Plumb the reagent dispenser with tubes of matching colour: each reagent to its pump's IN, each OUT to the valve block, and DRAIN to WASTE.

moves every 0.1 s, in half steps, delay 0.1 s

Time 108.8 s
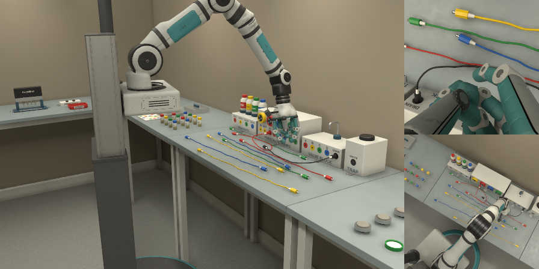C516 R580619644508597478537517591021t500531591i515495646m497489625r508487609l485495646e512479639

R483500522521558499500
R484500524522558501500
R484500524520558502500
R484502524519558505500
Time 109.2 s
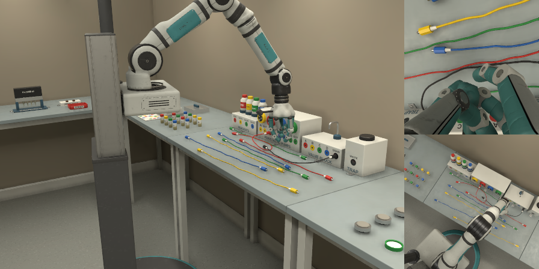C516 R576619650501600493576504564021t500531590i515495646m497490626r507488609l485495646e511479638

R485504525518560508500
R486506527518560508500
R486506527518558510500
R487508529517558513500
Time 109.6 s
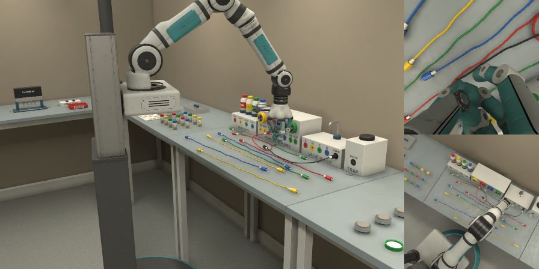C516 R573621657495600507597503526022t500531591i515495646m497490625r508487609l485495646e512480637

R490508529517558513500
R491510531516558516500
R489510532517556518500
R489512532517556520500
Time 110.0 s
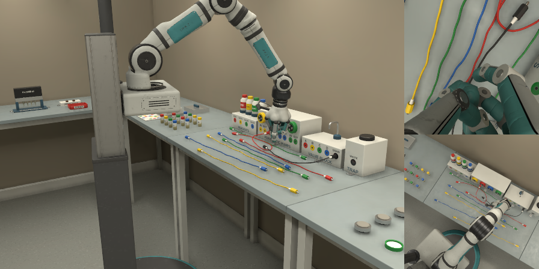C516 R571623663491598520599512489021t500531591i515495646m497490625r508487609l485495646e515482636

R489512532517556520500
R492512533516556523500
R491514531516554523500
R492514530515554526500
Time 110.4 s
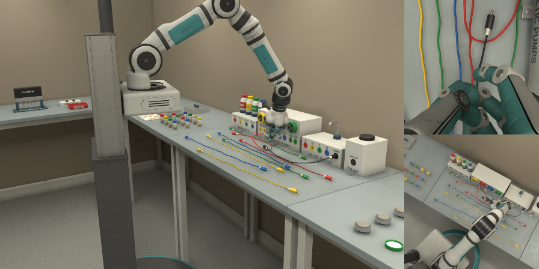C516 R569626671487593535583530453021t500531591i515495646m497490625r507488609l485495646e518487636

R492518530515554526500
R497520530516554527500
R499524526515552529500
R500524523514550527500
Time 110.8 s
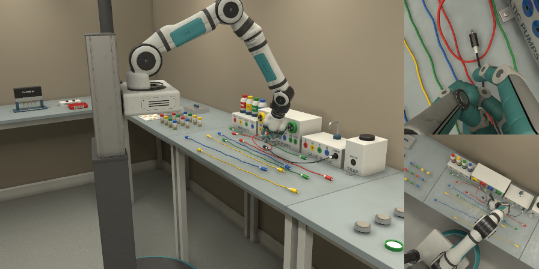C516 R568630679486585551551550430022t500531591i515495646m497490625r508487609l485495646e521493635

R500522519513544525500
R502520515511536522500
R502514511509526515500
R501510506506518510500
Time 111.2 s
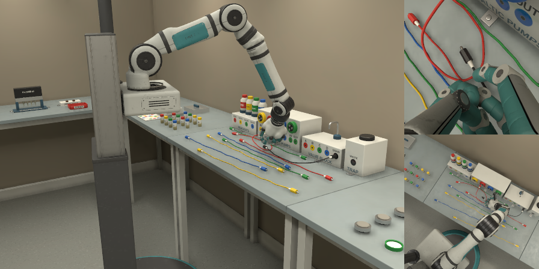C516 R569635683489578561518562424021t500531590i515495646m497490625r507488609l485495646e524499635

R499504503
hold
hold
hold
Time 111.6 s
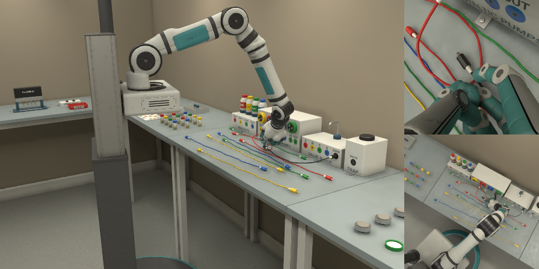C516 R569636684490577563512564424022t500531591i515495646m497489625r508487608l485495646e524500635

hold
hold
R498498497
R498498497500502500500
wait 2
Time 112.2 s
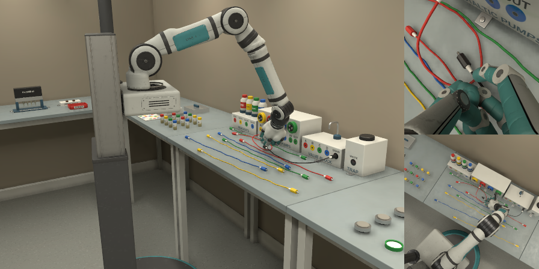C516 R569636684490577563511564424022t500531591i515495646m497490625r508487609l485495646e524500634

R499498498i504498500l496499500
hold
hold
hold
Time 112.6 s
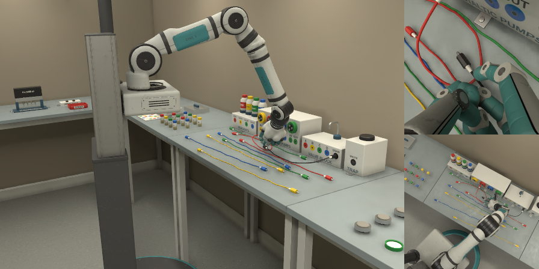C516 R569636684490577563511564424022t500531591i519494646m497490625r508487609l481494647e524500634

hold
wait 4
R494504513t500497509m493497492r503498492
R491510528t500497509
R488518538
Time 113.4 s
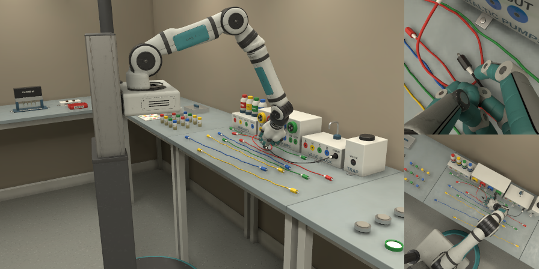C516 R568637688490577563511564424021t500531592i519494646m497490626r508488609l481494647e524501636

R488522538m494496492
R490522527
R495520512t500497508m494496492r503497492
Rm494496492
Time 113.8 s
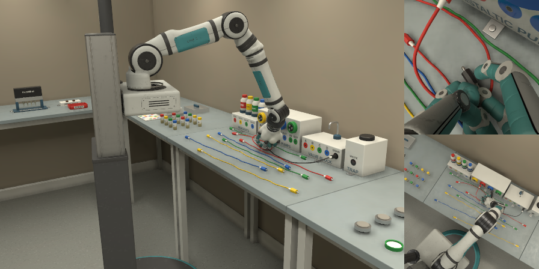C516 R567642693490577563511564424021t500531591i519494646m497491627r507488609l481494647e525505640

R499502498
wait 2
Rt500497509i496502500l504501500
hold
Rl504501500
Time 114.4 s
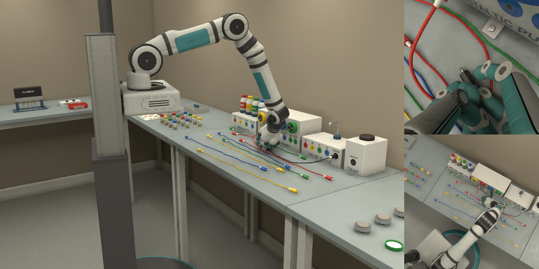C516 R567642693490577563511564424021t500531592i517495647m497490627r507488609l483494647e525505641

Ri496501500l504501500
Rt500497508i496501500l504501500
Rt500497507i496501500m494496492l504501500
Ri496501499l504502499
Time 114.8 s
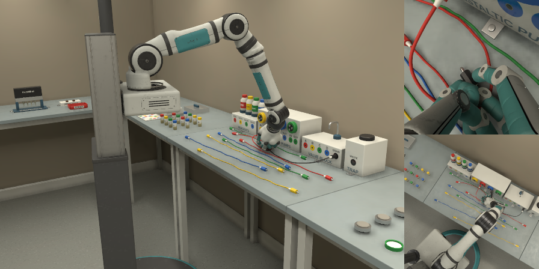C516 R567642693490577563511564424021t500531591i514496647m497491627r507488610l486495648e525505641

Rt500497508i496501500l504502500
hold
Rt500497509i496501500
Rl504501500
Ri496501499
R497498499i495501499l505501499
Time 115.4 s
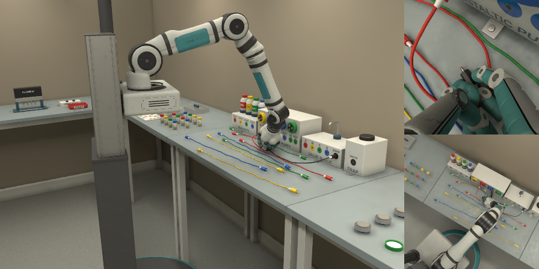C516 R567642693490577563511564424020t500531591i513496649m497491627r507488610l487496649e525505640

R493480497500498500500
R489458490500494496500
R487442470497478488500t500497507
R481440453492462479500l506501497
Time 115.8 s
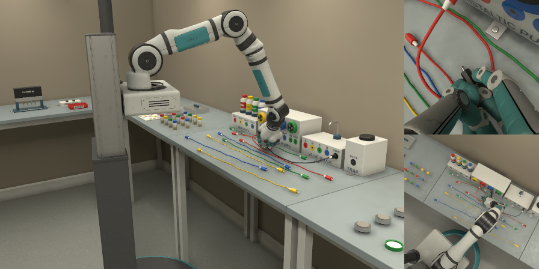C516 R565635690489578562519563425021t500531591i513497650m497491627r507488610l486496650e522498639

R478446443490450476500t500497508
R478454439489444474500l506502497
R481458437489442474500t500497509
R487460438488442477500i495499498
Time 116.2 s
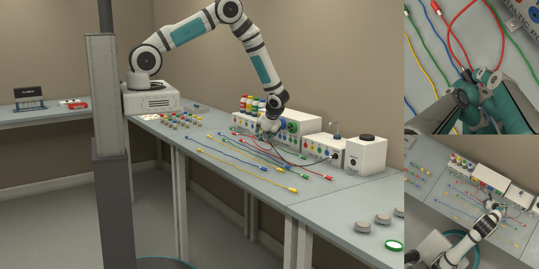C516 R561626679484584552553552433021t500531592i513497650m497490627r507487610l487496650e517486635

R491464438488442477500
R496466435488442477500
R503468435487442478500
R511472436487442478500
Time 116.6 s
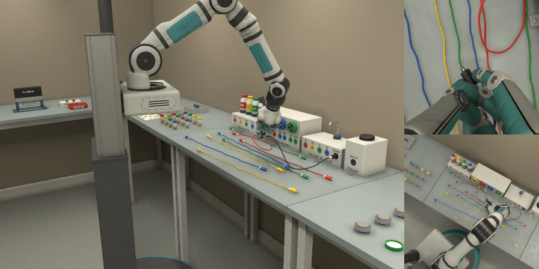C516 R559619666480591537584535458020t500531591i513497650m497491627r507488610l487497650e513478632

R517476434486440480500
R520478432484440481500
R524478430485442483500
R524478430484442484500
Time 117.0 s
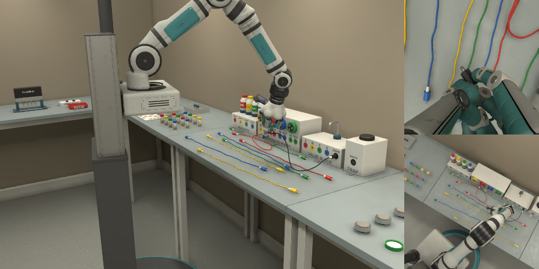C516 R563614651482596519598519496021t500531592i513496650m497491627r507488610l487497650e510475629

R526480431483440487500
R528480430481440488500
R531484428479440489500
R535486426479442492500
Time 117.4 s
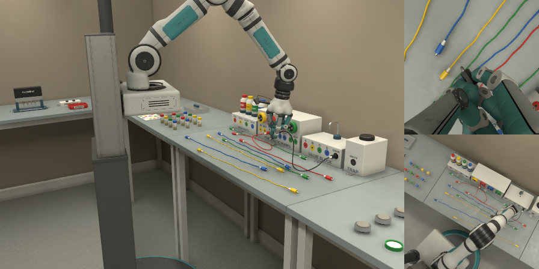C516 R570610634488599497590512542020t500531591i513496650m497491627r507488610l487497650e509473627

R538488424477442493500
R541490420478442494500
R546492417476442495500
R551494414476442495500
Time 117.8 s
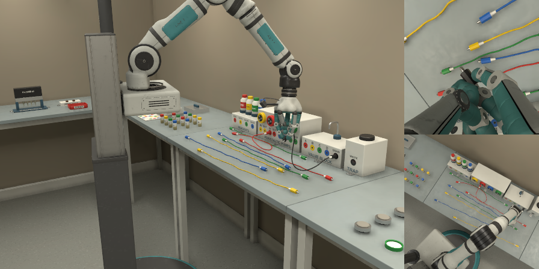C516 R578608619495598481569517570021t500531591i513496650m497491627r507488610l486497650e510474624

R555496416476442498500
R555502421475442501500
R558508426474442504500t500497508
R562514428473442505500
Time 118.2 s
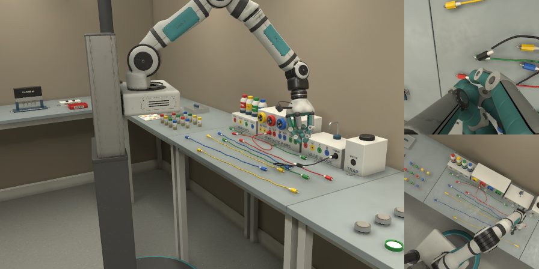C516 R592608599509592463530533590021t500531592i509496648m497491627r507487610l492498647e514478621

R566520435471444506500r504498492
R567526441472444507500
R571530446472444507500t500497508
R570534449472448507500t500497507m494496492
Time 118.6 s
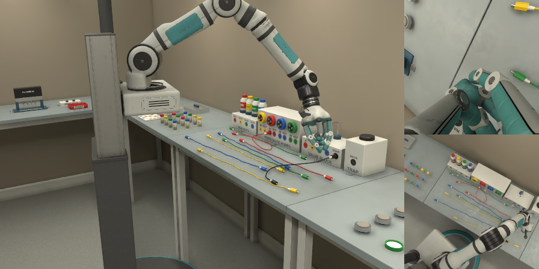C516 R605612587519586452495549587020t500531591i508496648m497491627r507488610l492498647e520489618

R562532456475454508500
R553526464478462506500t500497508
R539518475483472503500
R526514485488480503500
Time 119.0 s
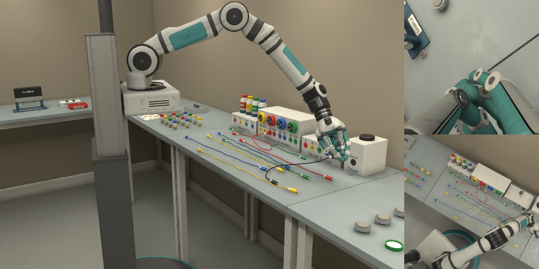C516 R618618577530578446466562571020t500530591i508496648m497491627r507488610l492498647e525499615

R512506493t500498509
hold
R497498499
Rt500497507
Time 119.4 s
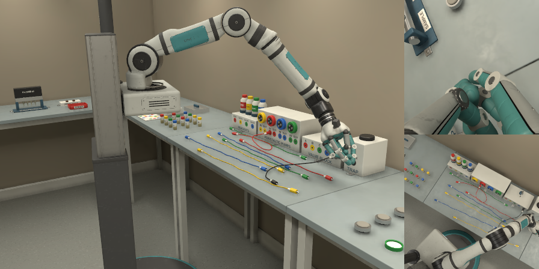C516 R621619576533577445461564566021t500531593i508496648m497491627r507488610l492498647e526501615

Rt500497507
hold
Rt500497507
R498500501m494496492
Rt500497508
R498498501
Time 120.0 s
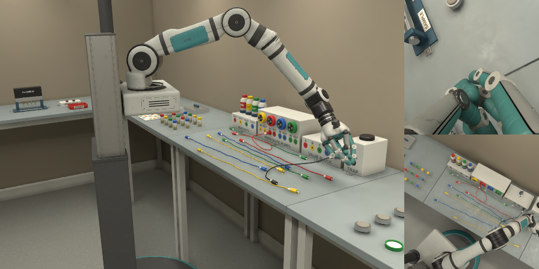C516 R621620576533577445461564566021t500531592i508496648m497491627r508487610l492498647e526501615

Rt500497508
hold
R497498499i505500501l496498501
Rt500497508
Rt500497507
Ri504499500l496499500
